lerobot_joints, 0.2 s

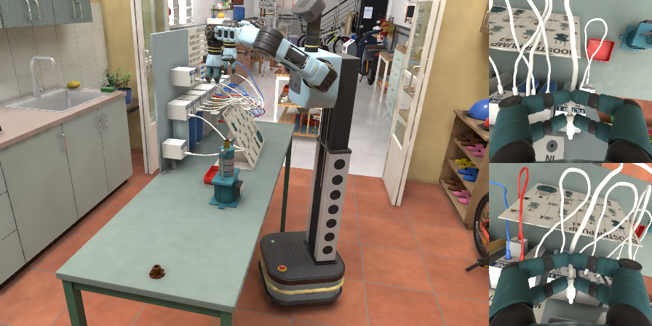R joints 127 45 -104 111 119 -94 -20, 404 -150 393, 0 -1 -100, 11 99 -1, 0, tips 19 -6 108, 19 6 107, -19 11 107, -19 -11 107. L joints 121 15 -106 79 118 -88 -43, 495 28 385, 5 -1 -100, 22 98 0, 0, tips 19 7 107, 19 -7 107, -19 -11 107, -19 10 107. Torso joints 790. Base. Camera 594 1660 722, -14 -91 -40, -99 14 3
{"right_j1.pos": 127.5, "right_j2.pos": 44.8, "right_j3.pos": -103.6, "right_j4.pos": 111.0, "right_j5.pos": 118.6, "right_j6.pos": -93.6, "right_j7.pos": -20.0, "right_grip.pos": 0, "right_thumb_x.pos": 18.6, "right_thumb_y.pos": -6.3, "right_thumb_z.pos": 107.5, "right_index_x.pos": 18.6, "right_index_y.pos": 6.3, "right_index_z.pos": 106.9, "right_middle_x.pos": -18.6, "right_middle_y.pos": 10.9, "right_middle_z.pos": 107.4, "right_ring_x.pos": -18.6, "right_ring_y.pos": -10.5, "right_ring_z.pos": 107.3, "left_j1.pos": 121.4, "left_j2.pos": 15.3, "left_j3.pos": -105.5, "left_j4.pos": 79.3, "left_j5.pos": 118.5, "left_j6.pos": -87.8, "left_j7.pos": -42.9, "left_grip.pos": 0, "left_thumb_x.pos": 18.5, "left_thumb_y.pos": 7.4, "left_thumb_z.pos": 107.1, "left_index_x.pos": 18.6, "left_index_y.pos": -6.7, "left_index_z.pos": 106.9, "left_middle_x.pos": -18.6, "left_middle_y.pos": -11.1, "left_middle_z.pos": 106.6, "left_ring_x.pos": -18.6, "left_ring_y.pos": 10.4, "left_ring_z.pos": 106.7, "t1.pos": 789.9, "forward.pos": 0.0, "left.pos": 0.0, "turn_left.pos": 0.0}

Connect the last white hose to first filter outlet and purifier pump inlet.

{"right_j1.pos": 124.5, "right_j2.pos": 45.6, "right_j3.pos": -108.1, "right_j4.pos": 115.3, "right_j5.pos": 114.2, "right_j6.pos": -87.1, "right_j7.pos": -8.2, "right_grip.pos": 0, "right_thumb_x.pos": 18.1, "right_thumb_y.pos": 5.1, "right_thumb_z.pos": 97.0, "right_index_x.pos": 18.6, "right_index_y.pos": -10.1, "right_index_z.pos": 90.4, "right_middle_x.pos": -18.6, "right_middle_y.pos": -7.2, "right_middle_z.pos": 91.3, "right_ring_x.pos": -18.6, "right_ring_y.pos": 8.2, "right_ring_z.pos": 90.7, "left_j1.pos": 113.4, "left_j2.pos": 14.3, "left_j3.pos": -108.9, "left_j4.pos": 80.3, "left_j5.pos": 112.3, "left_j6.pos": -79.3, "left_j7.pos": -50.2, "left_grip.pos": 0, "left_thumb_x.pos": 18.3, "left_thumb_y.pos": -4.0, "left_thumb_z.pos": 97.3, "left_index_x.pos": 18.6, "left_index_y.pos": 10.0, "left_index_z.pos": 90.2, "left_middle_x.pos": -18.6, "left_middle_y.pos": 7.2, "left_middle_z.pos": 90.8, "left_ring_x.pos": -18.6, "left_ring_y.pos": -7.3, "left_ring_z.pos": 90.9, "t1.pos": 789.7, "forward.pos": -0.2, "left.pos": -0.1, "turn_left.pos": 0.0}
